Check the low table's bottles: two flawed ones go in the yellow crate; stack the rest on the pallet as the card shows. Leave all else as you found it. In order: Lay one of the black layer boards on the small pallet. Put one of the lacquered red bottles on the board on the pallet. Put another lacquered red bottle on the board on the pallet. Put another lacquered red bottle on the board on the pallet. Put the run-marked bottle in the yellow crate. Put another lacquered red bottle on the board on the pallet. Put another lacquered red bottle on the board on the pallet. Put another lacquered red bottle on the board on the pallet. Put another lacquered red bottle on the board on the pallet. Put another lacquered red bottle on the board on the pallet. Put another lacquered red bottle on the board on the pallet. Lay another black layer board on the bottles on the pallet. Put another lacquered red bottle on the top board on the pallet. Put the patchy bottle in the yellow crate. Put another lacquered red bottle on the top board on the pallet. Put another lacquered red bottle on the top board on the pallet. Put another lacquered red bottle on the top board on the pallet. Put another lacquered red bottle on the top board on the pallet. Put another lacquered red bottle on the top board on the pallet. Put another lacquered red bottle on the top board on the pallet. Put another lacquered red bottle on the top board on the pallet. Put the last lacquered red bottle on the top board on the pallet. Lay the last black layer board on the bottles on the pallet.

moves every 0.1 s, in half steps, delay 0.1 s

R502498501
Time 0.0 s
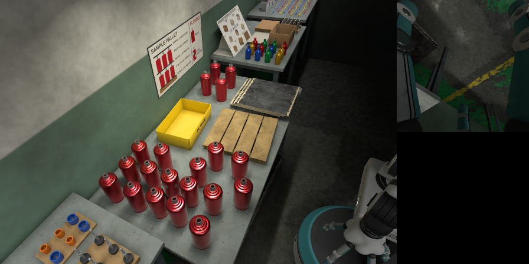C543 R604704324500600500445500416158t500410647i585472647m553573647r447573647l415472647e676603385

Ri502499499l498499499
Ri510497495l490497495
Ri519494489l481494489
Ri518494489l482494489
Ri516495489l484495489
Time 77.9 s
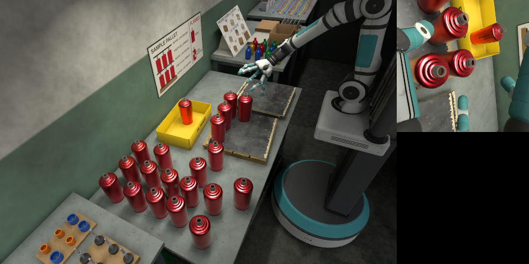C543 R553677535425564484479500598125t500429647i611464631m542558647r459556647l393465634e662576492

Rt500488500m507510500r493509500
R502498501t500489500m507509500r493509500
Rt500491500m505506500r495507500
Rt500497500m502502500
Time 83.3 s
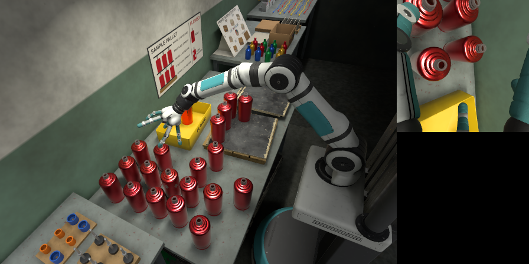C543 R438690458431571485478500598158t500413647i612464630m551570647r449570647l387463629e561602422

hold
hold
hold
R502496501
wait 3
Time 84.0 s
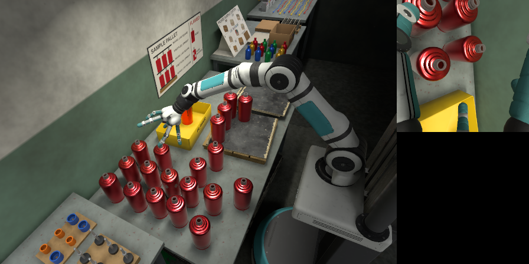C543 R437690458431571485478500598158t500413647i612464630m551570647r449570647l387463629e561602422

R503522502t500503500m498498500r501498500
R503548502t500507500m496495500r503495500
R502572504498500499500t500509500m494493500r505493500
R504584505t500510500m494492500r506492500
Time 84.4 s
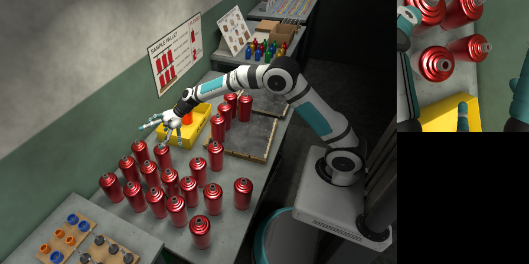C543 R438702459431571484478501598143t500421647i612464630m547564647r453564647l387463629e558605424

R505588503t500508499m494491499r506492499
R503584502t500506499m494491499r506492499
R503576502t500505500m494491500r506492500
R503566502t500506500m494492500r506492500
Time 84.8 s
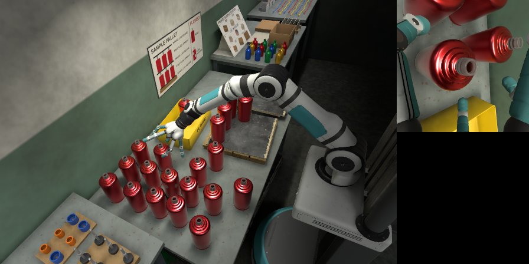C543 R438719459431571484478501598123t500429646i612464630m540555646r459556647l387463629e552614427

R502552501t500507500m493491500r507491500
R503538499t500508500m493491500r507491500
R503522499t500508500m493490500r507491500
Rt500508500m493490500r507491500
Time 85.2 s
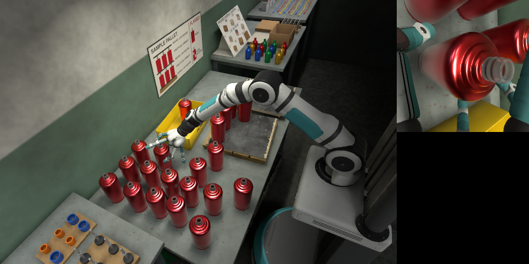C543 R438728459431571484478501598100t500438646i612464630m532544646r467545647l387463629e550619429

R503500499t500508500m493490500r507490500
R503500499t500508500m501501500r507490500
R503502499t500509500r506491500
Rt500510500r503496500
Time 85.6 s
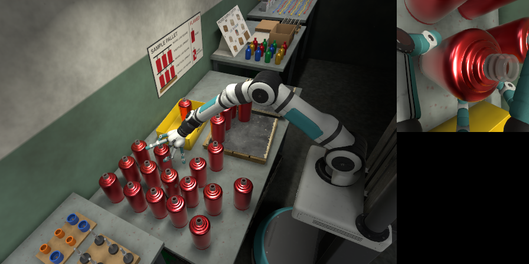C543 R438728459431571484478500598083t500448646i612464630m530542647r475535647l387463629e549619429

Rt500511500r499500500
Rt500505499m496495499r504494498
Rt500517495i496501503m489485496r511483493l503501502
R502498501t500528489i494502505m482475492r518473487l506502505
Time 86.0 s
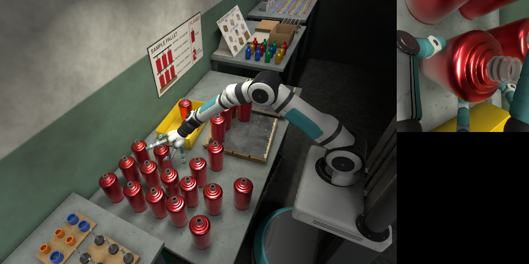C543 R438728459431571484478500598078t500452646i610464631m529541646r476534646l389464631e549619429

Rt500533487i494502505m482474491r519472486l506502505
Rt500534486i494502505m482474491r519472486l506502505
Ri494502505m483475491l506502505
Ri494502504l506502505
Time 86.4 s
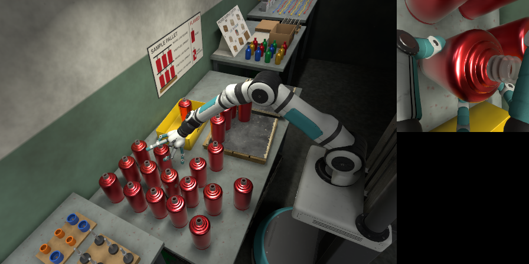C543 R438729459431571484478500598076t500453646i603467637m528541646r477534646l396466637e549619429

Ri494502504l506502504
R503494499i493502504l506502504
R506474499i493502504r518471486l505502504
R508446498i493502504l506502504
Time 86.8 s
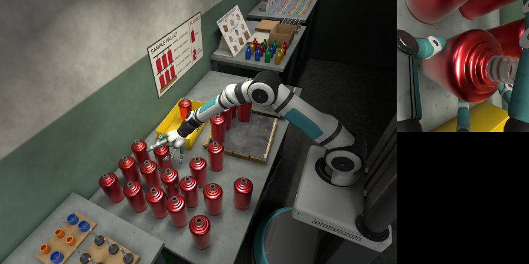C543 R438727459432571484478501598076t500453646i596469641m528541646r476534646l402468641e550618429

R517418496i493502504l504502502
R529402492500502500500l499500499
R539396487l500500499
R543394485500502500500m485474491r518471486l502501501
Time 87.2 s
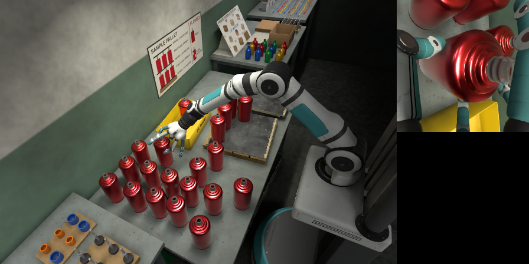C543 R443708457431571485479500598076t500453646i590471645m527541646r476534646l404469642e559605424

R545394486500504500500
R545392486l505501502
R546394487499502502500
R552396488499504502500
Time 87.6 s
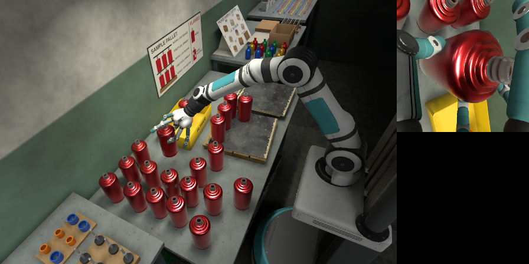C543 R452686454430571487482500598076t500453646i590471645m528541646r476534646l410470645e572591416

R565406494500506500500
R578418500500506500500
R594440508498508499500
R604462516498510499500
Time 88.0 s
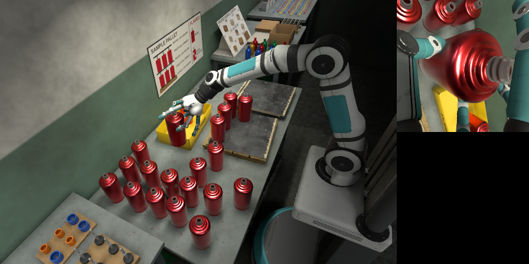C543 R469669453430571491487500599076t500453646i590471645m528541646r476534646l411470645e589581408

R609484522500510500500
R610500528500510500500
R611510530500510500500
R610514532500512500500
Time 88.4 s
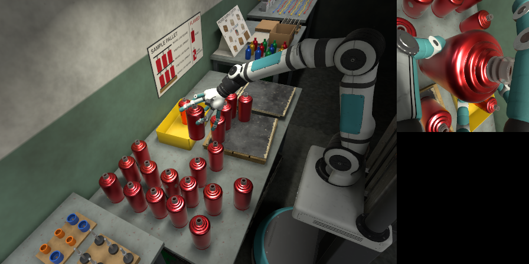C543 R492669459429570496494500600076t500453646i590471645m528541646r476534646l411470645e603577401

R608516535498512499500i499500500m486474491r517471486l501501501
R606516539499512497500
R605518543501512498500
R603516547500512500500
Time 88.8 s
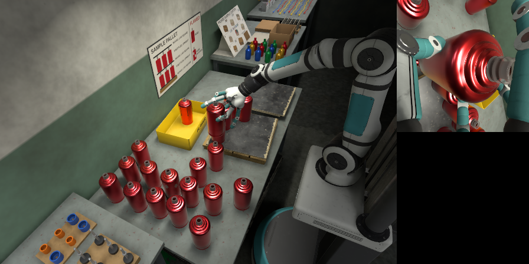C543 R517673468429571503504500600076t500453646i589471645m528541646r476533646l411471645e611576396

R601516550500514500500
R602518553500514500500
R599520556500514500500
R595520560501514498500
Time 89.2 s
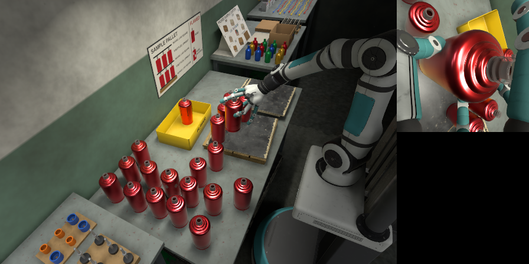C543 R538677480430570510514500599076t500453646i589471645m528541646r476533646l411471646e613576395

R593518562499514497500
R592518563498514499500m487474492
R586526566500514500500
R574536566501516498500
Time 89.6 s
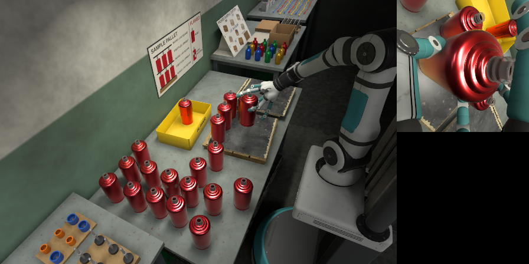C543 R555682492431571516523501597076t500453646i589471645m528541646r476533646l411471646e613576402

R540550561501514498500
R505562555500510500500
R475568543500508500500
R460566534500506500500
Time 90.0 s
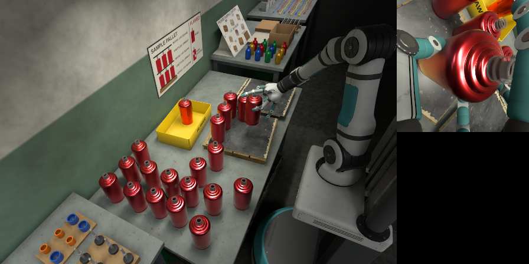C543 R558695504433571521530501595076t500453646i589471645m528541646r476533646l411471646e611580418

R452564527502506501500
R453562525m488474492r517470486
R462556526
R476548527500502500500
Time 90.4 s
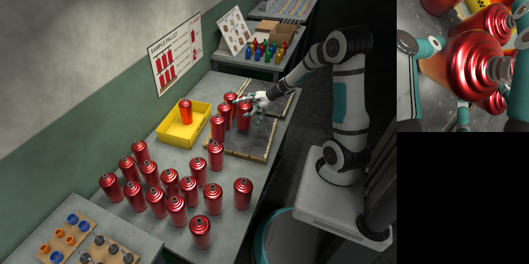C543 R548709510433571523533500595076t500453646i589471645m528540646r476533647l411471646e605586432

R487538520
R495530511
R501516503
hold
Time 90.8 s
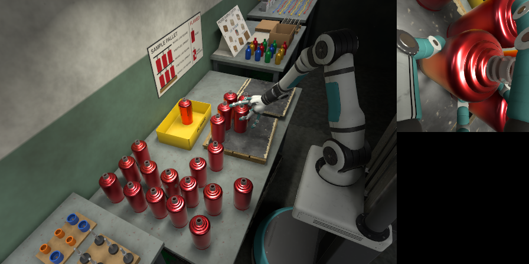C543 R546716513433571523533501594076t500452646i589471645m528540646r476533647l411471646e603591438

hold
R501496498
hold
R499498497m489475493
hold
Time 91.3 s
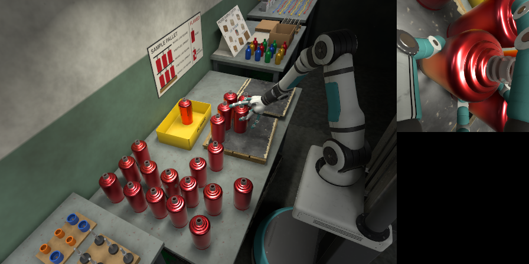C543 R546716513434571523533500594076t500452646i589471645m528540646r476533647l411471646e603591439

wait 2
R501496498t500520494m493486497r509482494
R501494498t500502500m499499500r501498500
R501492498t500499500m500501500r499500500
R502488497m501500500r500501500
R502472497t500500499m501500500
